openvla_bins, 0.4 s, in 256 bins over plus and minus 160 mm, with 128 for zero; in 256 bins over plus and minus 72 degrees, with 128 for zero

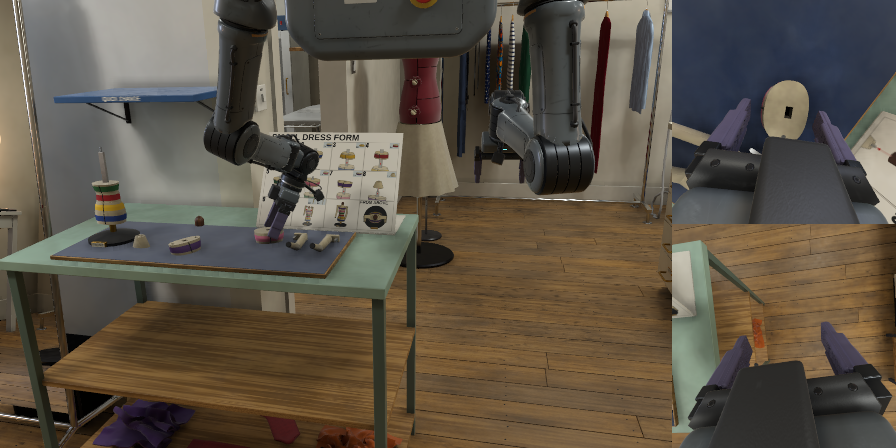R 401 -117 1440, 12 68 72, 98 2 -19, 94. L -174 12 1597, -41 89 18, -21 -28 94, 85. Base. Camera 1327, -4 -95 -30

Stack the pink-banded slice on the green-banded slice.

128 128 128 128 128 128 255 123 139 130 128 128 128 121 128 128 128
